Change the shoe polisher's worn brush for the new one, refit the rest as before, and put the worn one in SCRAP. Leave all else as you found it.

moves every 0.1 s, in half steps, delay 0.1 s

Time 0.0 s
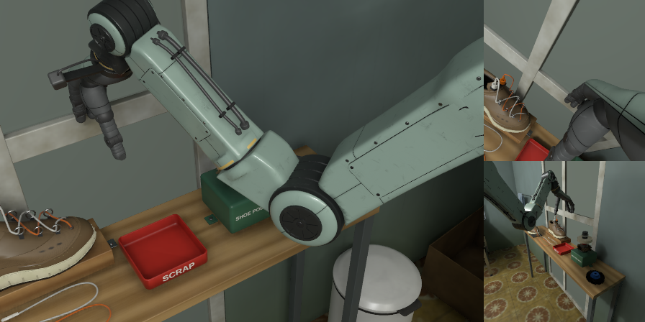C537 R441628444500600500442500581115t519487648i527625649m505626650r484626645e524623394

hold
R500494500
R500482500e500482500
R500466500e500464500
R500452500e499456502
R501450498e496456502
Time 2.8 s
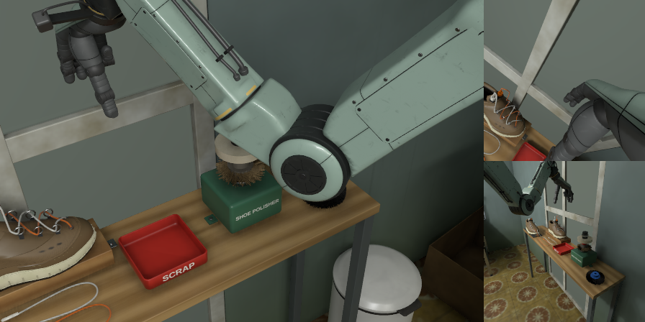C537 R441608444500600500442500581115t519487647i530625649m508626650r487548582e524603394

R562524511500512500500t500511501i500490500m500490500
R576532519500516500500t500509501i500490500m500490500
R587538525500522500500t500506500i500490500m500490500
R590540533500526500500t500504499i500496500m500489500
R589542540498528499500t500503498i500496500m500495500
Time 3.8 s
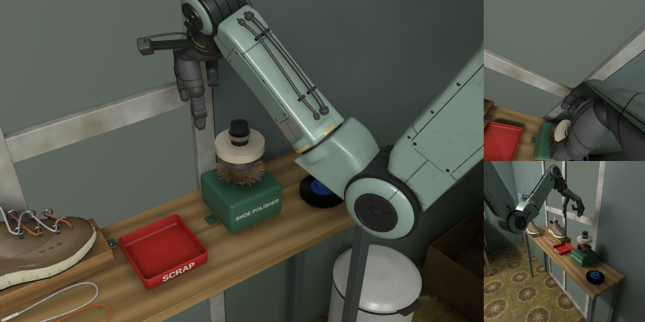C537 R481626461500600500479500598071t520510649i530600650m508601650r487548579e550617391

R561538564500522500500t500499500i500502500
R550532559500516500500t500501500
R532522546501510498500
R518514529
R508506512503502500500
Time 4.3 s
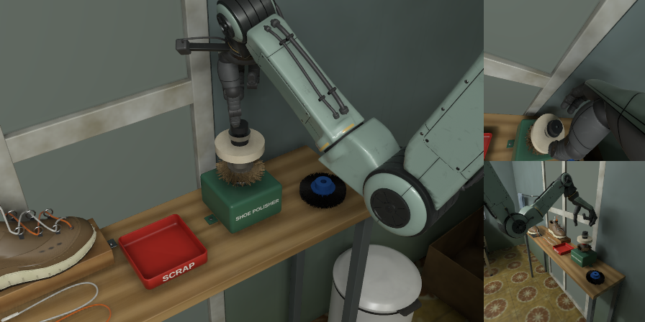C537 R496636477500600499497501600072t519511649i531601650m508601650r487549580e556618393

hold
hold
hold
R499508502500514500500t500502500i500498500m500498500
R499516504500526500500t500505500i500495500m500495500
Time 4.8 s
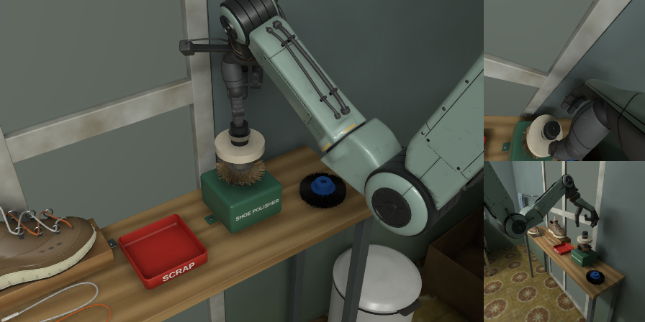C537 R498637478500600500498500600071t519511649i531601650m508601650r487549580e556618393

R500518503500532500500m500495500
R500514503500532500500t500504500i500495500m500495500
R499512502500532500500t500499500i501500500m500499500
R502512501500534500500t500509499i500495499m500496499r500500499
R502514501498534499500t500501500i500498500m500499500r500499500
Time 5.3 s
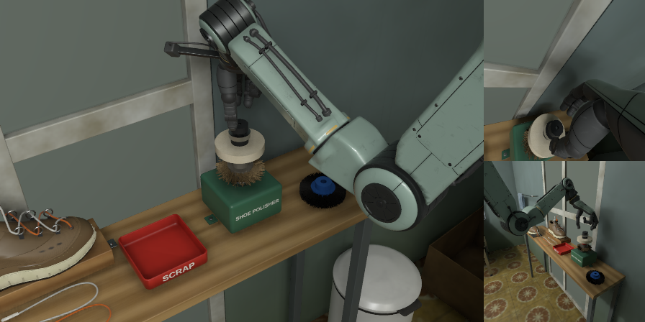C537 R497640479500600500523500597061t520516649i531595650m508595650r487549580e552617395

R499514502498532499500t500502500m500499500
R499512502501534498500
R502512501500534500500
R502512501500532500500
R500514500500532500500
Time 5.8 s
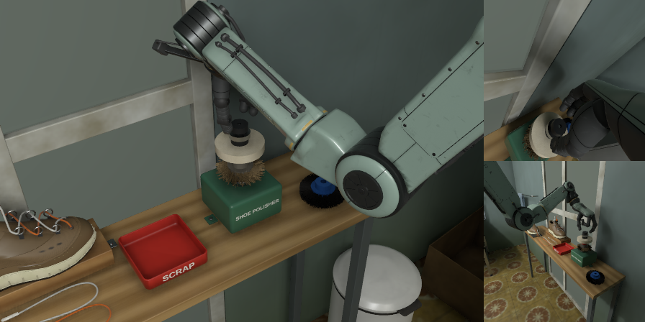C537 R498644480500600500553500585056t520519649i531594650m508594650r487548580e546614398

R500516500500532500500
R500516500498528499500
R500510500498516499500
hold
hold
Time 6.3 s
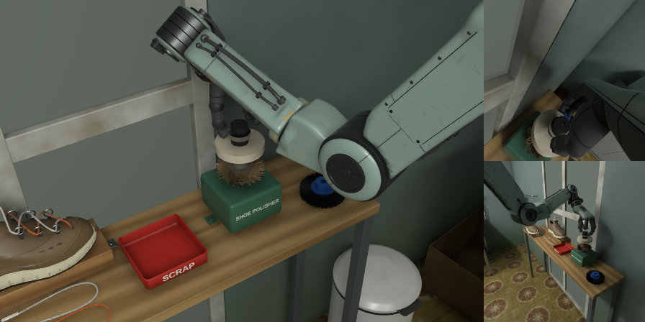C537 R498648480500600500575500566056t520519649i531594650m508594650r487548580e541610402

hold
Rt500503500i500496500m500497500
Rt500504500i500495500m500495500
R498500499t500504500i500495500
Rt500504500i500495500m500495500
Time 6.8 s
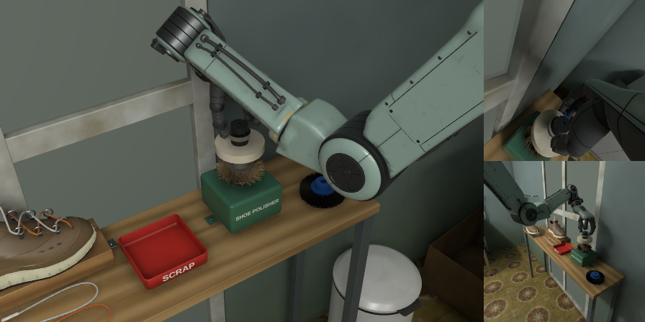C537 R498648480500600500575500566051t520521649i531590650m508591650r487548580e541610402

R500500500500498500500t500504500i500495500m500495500
Rt500504500i500495500m500495500
R500500500500498500500t500504500i500494500m500495500
Rt500504500i500494500m500495500
R500500500500498500500t500504500i500494500m500495500
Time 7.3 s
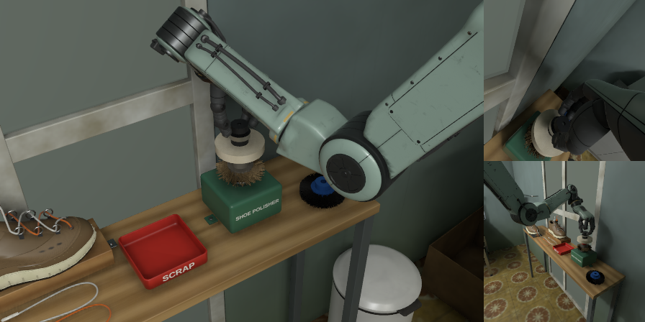C537 R498648480500600500574500567037t520527649i531582650m508583650r487548580e542610402

R500500500500496500500t500504500i500494500m500495500
Rt500505500i500499500m500501500
R498500499500496500500t500505499i499496499m500497499
Rt501518495i498490497m500491497r500501497
R500500500502492501500t502530490i498483494m499484494r500500496
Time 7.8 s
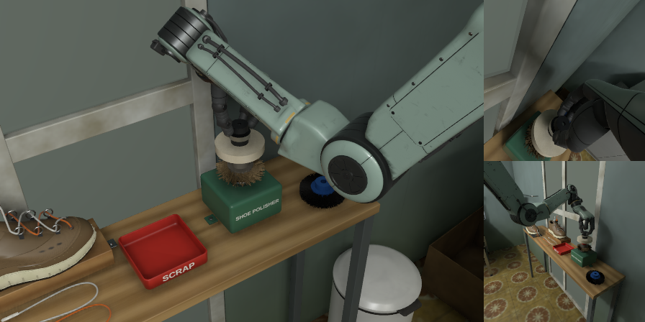C537 R498648480500600500572500569030t520531649i531578651m508580650r487548580e542611401

R500500500500462500500t503533488i498481493m499483493
R500500500500430500500t503534488i497480494m499482493r500500497
R501498498502420501500i497481494m500483493r500500497
R501500498502422501500r500500497
R502500501500424500500r500501497
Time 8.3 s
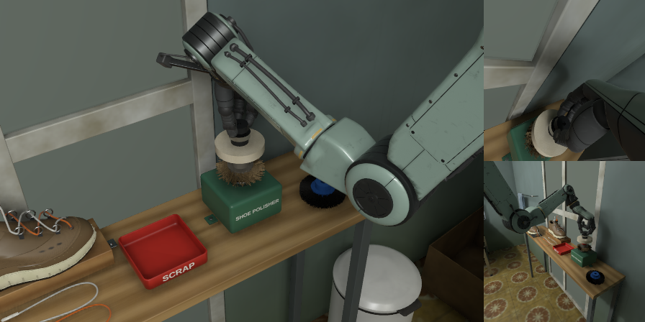C537 R498648479500600500536500593025t520533648i531576650m507578650r487548574e552617395

R500500500500426500500r500501497
R500500500500428500500
R502500501499430502500r500501497
R502500501500432503500
R502500501502432501500
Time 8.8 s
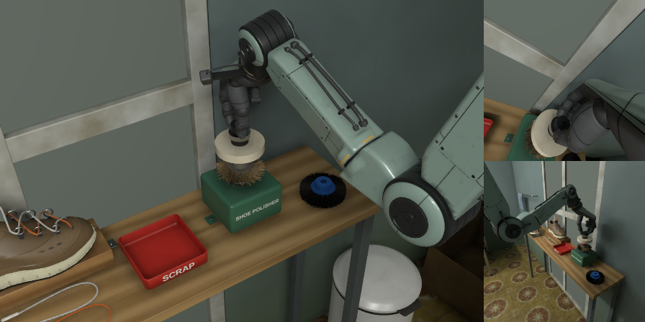C537 R498648479501600500468500595026t520532649i532576650m508578649r487550570e563621390

R502500501500432500500r500502499
R500500503500432500500
R500500503500430500500
R500500503497430500500
R500500503497428500500
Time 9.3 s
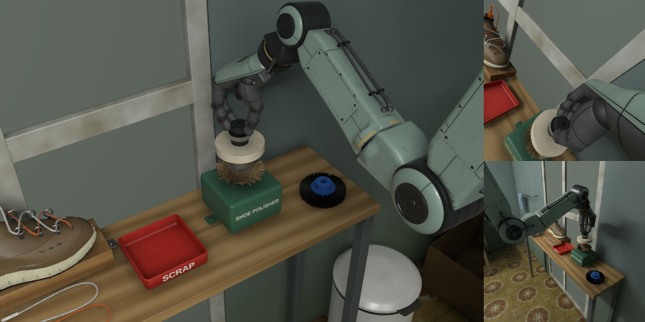C537 R498648479500600501417500555025t521532649i532575650m508577649r487552568e566620396

R500500503500424500500
R500500503500420500500
R499500502498418499500
R497502503498416499500
R499500504498416499500
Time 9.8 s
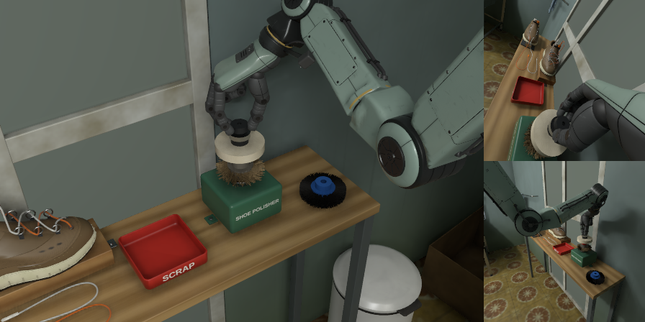C537 R498648479500600501401500486025t521532649i532575650m508577649r487552568e562612412

R499500502498440499500
hold
R499500502498496499500t500535487m499485494
hold
Rt499530490i497484495m500487495
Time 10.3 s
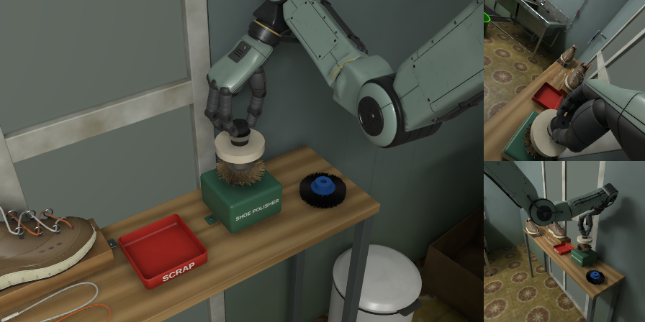C537 R498648479499600501416500446025t522532649i532576650m508577649r487552568e557605423

Rt500513497i499493498m500494498
Rt501500500i500500499m501500500
R497500503498502499500t500499500i500501500m500500499
R499500502498504499500m500501500
R500500500498506499500t499500500i499501500
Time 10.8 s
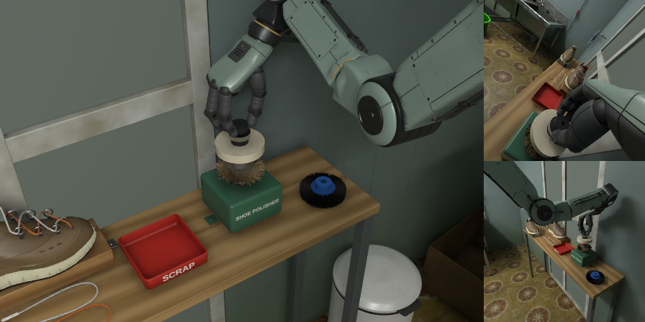C537 R498648479499600500415500447029t523530649i532577650m508578650r487552568e556605423

R500502500500512500500t499499500i499502500m500502500
R500502500500538500500t499496500i499507500m500506500r500499502
R500500500500568497500t498494499i499510499m500507500r500498506
R501500498500582500500t498496499i499507499r500499506
R500500497502584501500t498500500i500502500r500499507
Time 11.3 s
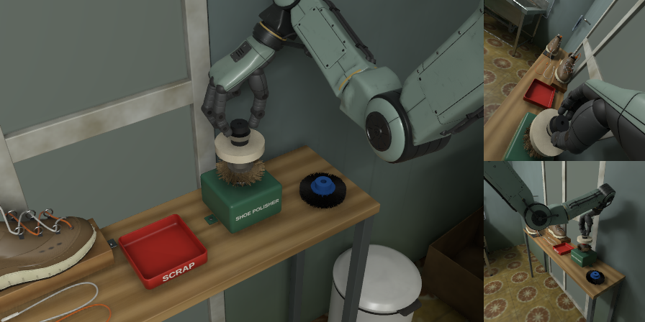C537 R498648480500600500404500474040t521526649i531585650m508584650r487551570e560610416

R501500498500582500500r500499506
R500500500500580500500r500498505
R500502500500574500500t500501500i500499500
R498500499501572498500
R498500499503570500500
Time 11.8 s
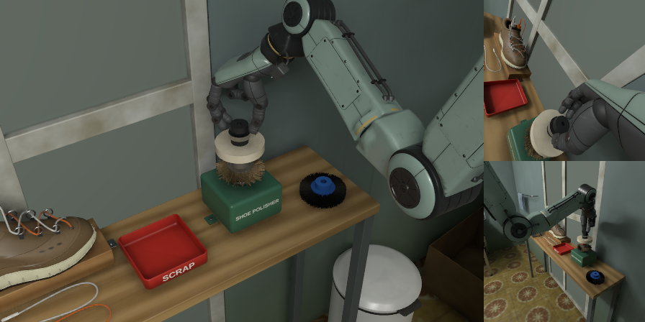C537 R498648480500600499409500541042t520525649i531587650m508586650r487549579e565619398

R500500500503568500500
R500502500500568500500
R500500500500570500500
R498502499501570498500
R498502499500568497500
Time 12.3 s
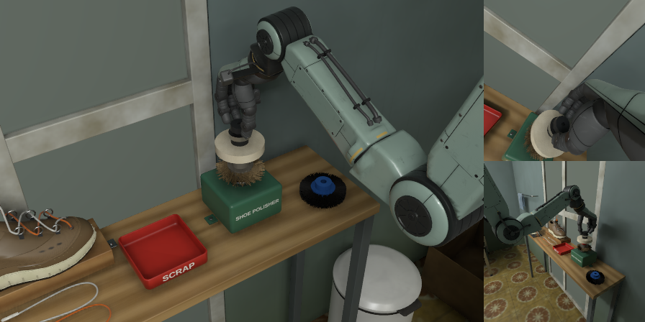C537 R498648480499600500460500592042t520526649i531586650m508586650r487548580e564621390

R498500499500568497500
R500500500500572497500
R500502500498576499500
R499500502498580499500
R500500500500584497500
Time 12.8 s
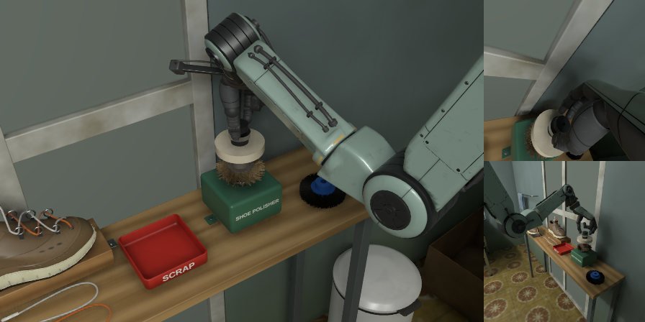C537 R498648479499600500527500596042t520526649i531586650m508586650r487548580e554618393

R498500499500584497500
R498498499498558499500
R500498500498522499500
hold
R501500498498500499500
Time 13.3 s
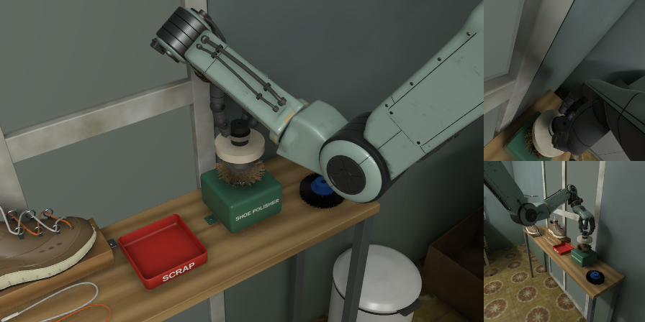C537 R498648480500600501575500566042t520526649i531586650m508586650r487548580e542611401

hold
Rt500501500i500498500m500499500
Rt500505500i500495500m500496500
Ri500494500m500495500
R501498498500498500500t500505500i500494500m500495500
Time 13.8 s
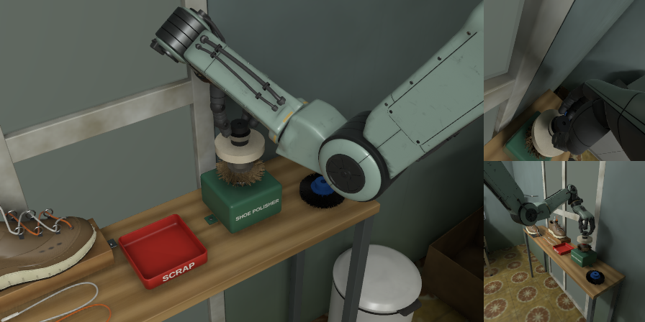C537 R498648480500600500575500566038t520527649i531584650m508585650r487548580e541610402

Rt500504500i500494500m500495500
R500500497500496500500t499500500i500494500m500498500
Rt500505499i499497499m500498499
R498502499500494500500t500513497i499494498m500495498r500500497
R498502499500490500500t501520495i498491497m500491497r500500496
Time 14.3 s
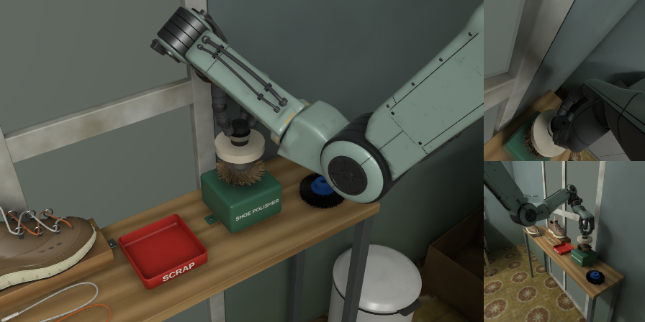C537 R498648479500600500573500568030t520531649i531578651m508580650r487548580e542611401

R500500500500466500500
R500500500500436500500t501519495i498489497m499490497r500500496
R501500498500422500500i499489497
R501500498500420500500t502519495r500500497
R500500500499422502500r500501497
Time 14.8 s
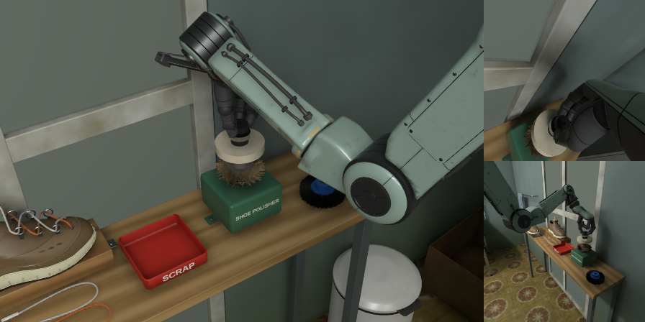C537 R498648479501600500539500592027t520533649i531578650m508580650r487548574e551616395

R500500500500424503500
R500500500502428501500r500501497
R500500500502432501500
R500500500500432500500r500501498
R500500500500432500500
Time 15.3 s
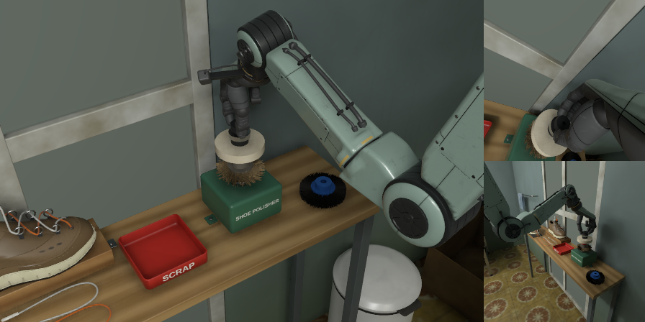C537 R498648479500600500470500596027t520532649i531578650m507579650r487550569e563621390

R500500500499432502500r500502499
R500500500499432502500
R500500500500430500500
R499500502500428500500
R499502502499428502500
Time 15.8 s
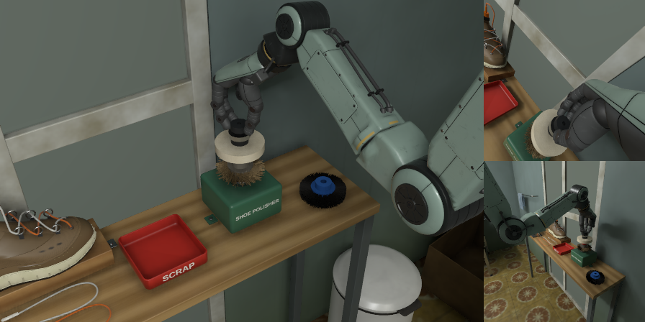C537 R498648479500600500418500558027t520532649i531577650m507579650r487552568e566620395

R499502502499426502500
R499500502498422499500
R499502502498418499500
R499502502498416499500
R499502502500414500500
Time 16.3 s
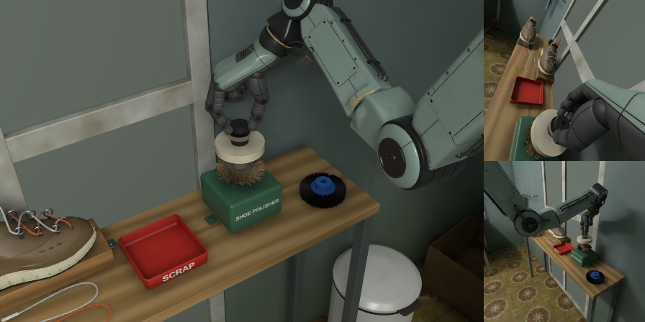C537 R498648479500600500401500489027t521532649i531577650m507578650r487552568e562613412

R497500500500434500500
R497500500498470499500
hold
Rt499520494m500493497r500500499
Rt499519494i498491497
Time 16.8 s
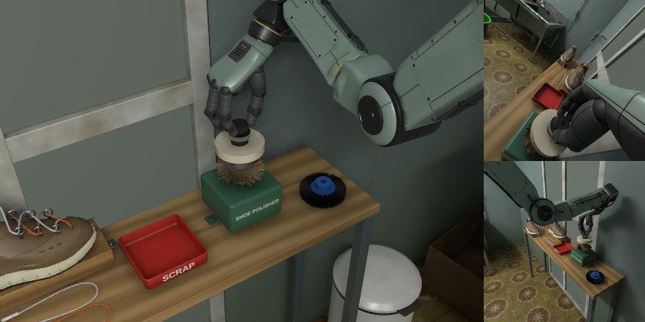C537 R498648479499600500416500446027t521532649i531577650m507578650r487552568e557605423

Rt500509498i499496499m500497499
R497502500498504499500t501500500i501500500m500499500r500500501
R497500500500506497500t501500500i500501500m500501500
R498500499501510498500t501500500
R498502499500532500500t500499500i499501500m500501500
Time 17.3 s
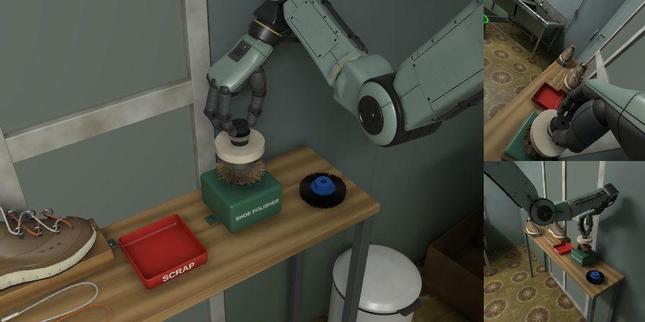C537 R498648479500600500415500448030t521530649i532578650m507579650r487552568e557605423

R500502500500562500500i500502500m500502500
R501500498500582500500t500496500i500506500m500505500r500499501
R501500496500586500500t499495500i500507500m500506500r500498505
R500500497500582500500t499496500r500497508
R500500500500580500500t499500500m501502500r500498508
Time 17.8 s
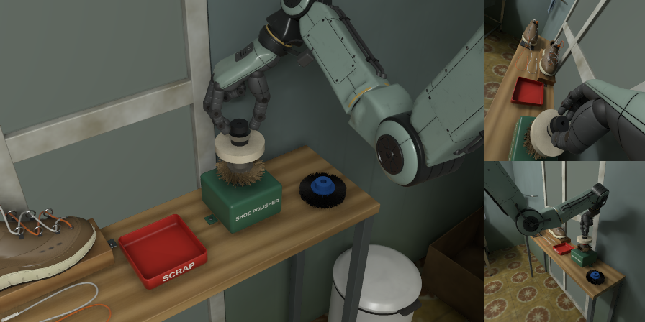C537 R498648479500600500400500494037t521527649i531583650m507583650r487551569e563614409

R500502500502576501500i499500500r500499506
R500502500503572500500
R500500500501570498500r500500502
R500500500501570498500
R500500500501570498500
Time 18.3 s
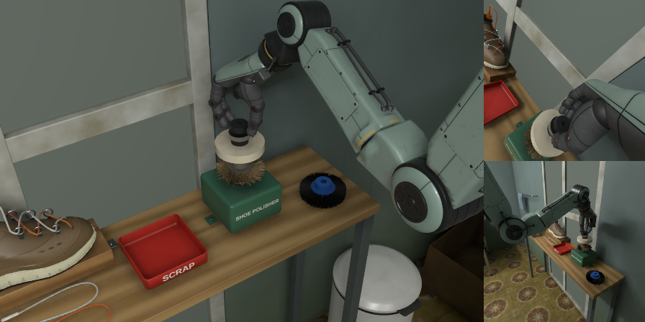C537 R498648479500600500421500562042t520525649i530586650m508586650r487548579e566620394

R498500499501570498500
R498500499500570500500
R500500500500568500500
R500500500501568498500
R500502500500572497500
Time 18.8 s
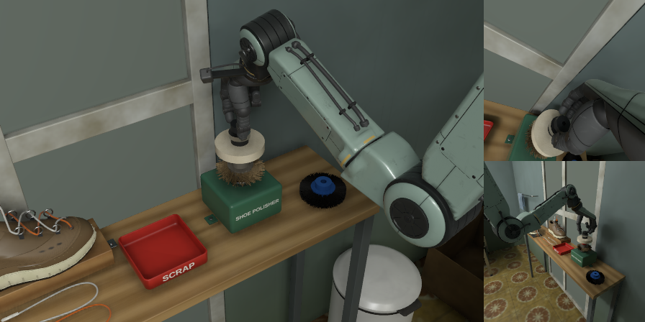C537 R498648479499600500482500598041t520526649i530586650m508586650r487548580e562620390

R500502500500576497500
R497500500500580497500
R497500500498584499500
R500498500498586499500
R500498500500564497500
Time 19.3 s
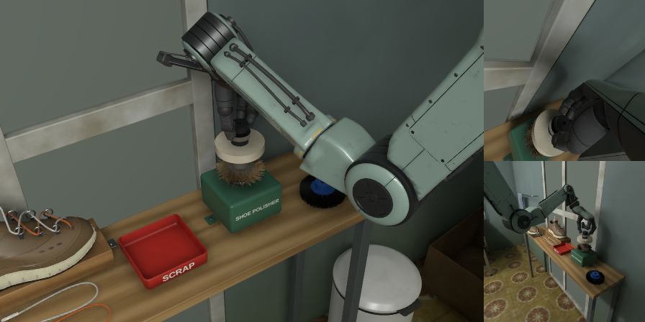C537 R498648479499600500553501585041t520526649i530586650m508586650r487548580e548615397

R500498500500528497500
hold
hold
R501500498500500500500t500502500i500499500
Rt500505500i500496500m500496500
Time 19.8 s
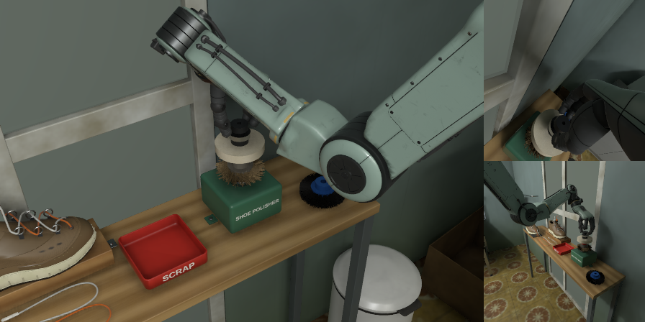C537 R498648479500600500575500566041t520526649i530586650m508586650r487548580e542610401

Rt500506500i500494500m500495500
R500500500500498500500t500506500i500494500m500495500
Rt499505500i500494500m500495500
R501498498500496500500t500500499i500499500m500495500
R500498500500494500500t500506498i500497499m500498499
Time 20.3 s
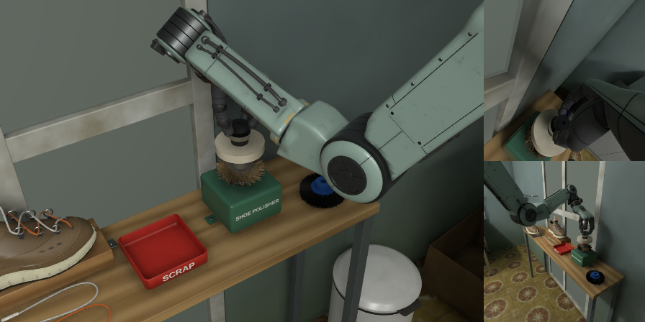C537 R498648479500600501574500567031t520531649i531580651m508581650r487548580e542611401

R500500500500494500500t501514497i499494498m499496498r500500497
R498500499500490500500t501521495i499490497m499493497r500500496
R500498500500462500500t502521495m500492497
R500498500500430500500i499489498m500491497r500500497
R503498500500418500500r500500497
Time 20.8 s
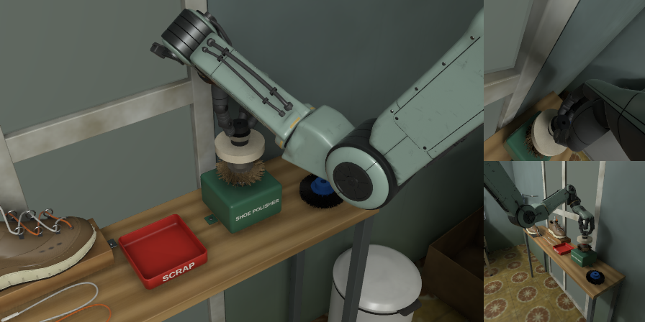C537 R498648479500600500563500578027t520533649i531579650m508579650r487548576e545613399

R502500501500420500500i498490497r500500497
R500500500500424500500r500501497
R500500500502428501500t500520494r500501497
R500500500500430503500
R500498500499430502500r500501497
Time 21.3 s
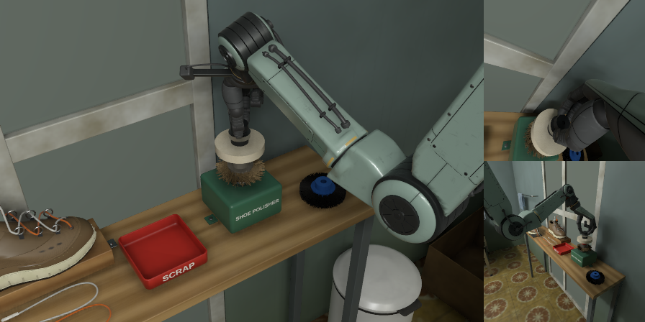C537 R498648479501600500501500600027t521533649i531579650m508579650r487549572e560620390

R499500502500430500500
R499500502502432501500
R500500500502432501500r500502499
R500500500500432500500
R499500502498430499500
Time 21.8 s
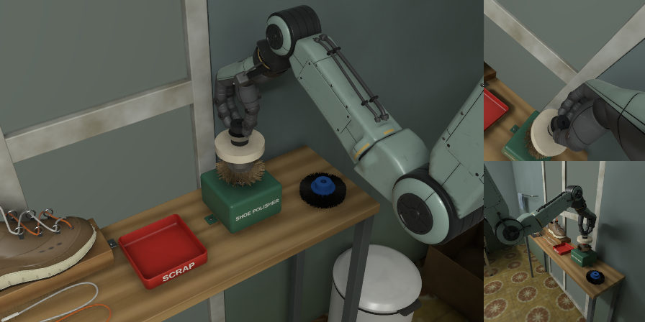C537 R498648479500600500439500579027t520533649i531579650m508579650r487550568e566621392

R497500500497430500500
R498500499499428502500
R498500499500424500500
R497500500500420500500
R497500500498418499500
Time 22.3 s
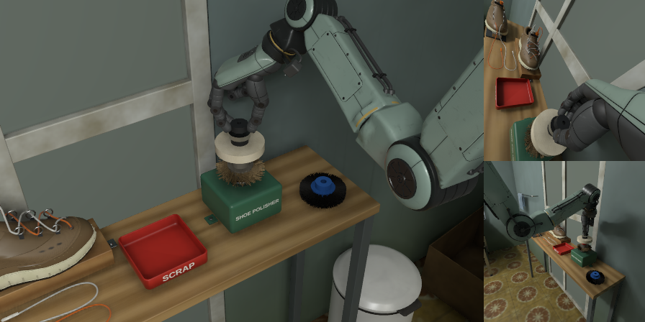C537 R498648479500600501401500517027t521533649i531579650m508578650r487552568e564616405

R498500499498416499500t499520495
R498500499498416499500
R498500499497442500500
R498500499498476499500
hold
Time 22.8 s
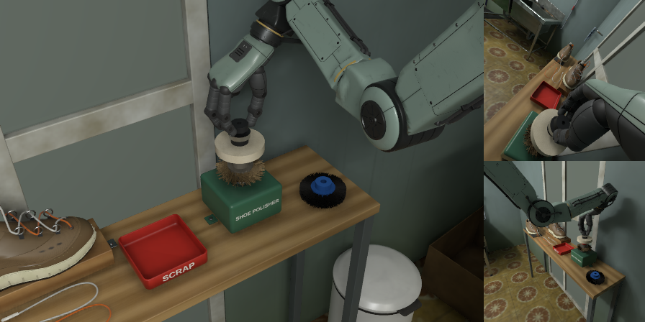C537 R498648479499600500414499448027t520533649i531579650m508578650r487552568e557605422

hold
R497500497498502499500t499512497i499494499m500495498
R498500499498504499500t500502500i500499500m500499500
R498500499500506500500t501500500i500501500m500501500
R498500499500516500500t501500500
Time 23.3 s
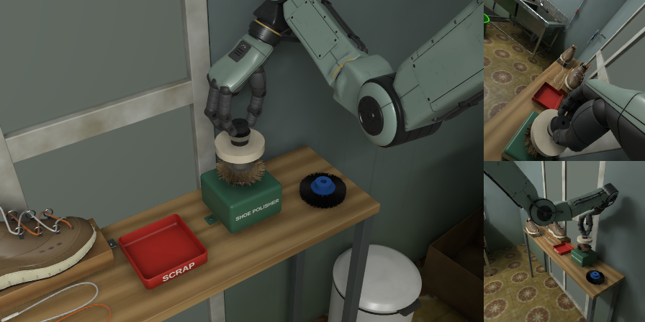C537 R498648479500600500415500447028t520532649i531579650m508579650r487552568e557605423

R498500499498544499500t500500499i500501500m500501500
R500502497498572499500i500501500m500501500
R500502497500584500500t500498500i500504500m500504500
R501500498502586501500t500495500i500506500m500506500r500498505
R501500498502584501500r500499506
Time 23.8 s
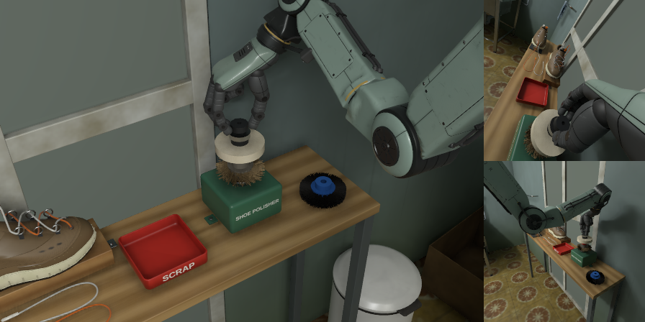C537 R498648479500600499400500492033t520529649i531581650m508581650r487552568e562613412

R500500497500578500500t500498500r500499506
R500500500501574498500r500499506
R500500500503572500500t500501500r500498505
R500500500503570500500r500498504
R500500500500570500500
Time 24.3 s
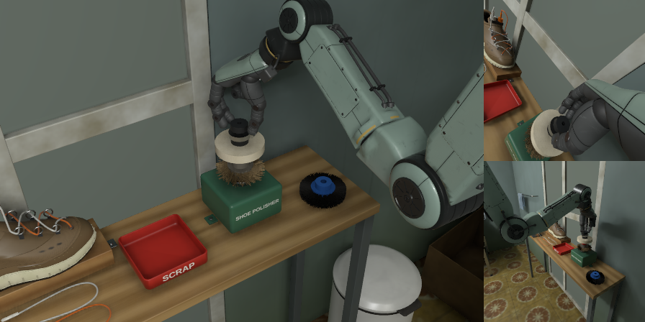C537 R498648479500600500421500561042t520525649i531586650m508586650r487549577e566620395

R500500500500570500500
R498502499501568498500r500500501
R498502499501568498500
R500500500501570498500
R500500500501570498500
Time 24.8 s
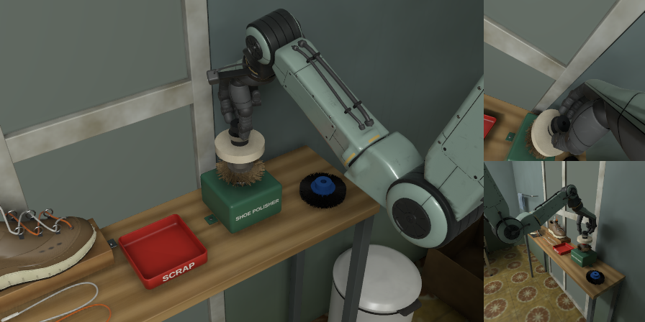C537 R498648479499600500474500597041t520526649i531586650m508586650r487548580e563621390

R500500500501574498500
R500500500498578499500
R499500502498582499500
R499500502498584499500
R500498500500580497500
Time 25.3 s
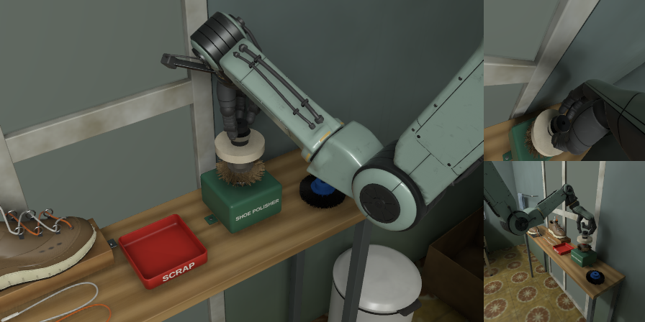C537 R498648479499600500537500593041t520526649i531586650m508586650r487548580e550616395

R500498500500550497500
R501498498498518499500
R501500498498504499500
hold
hold
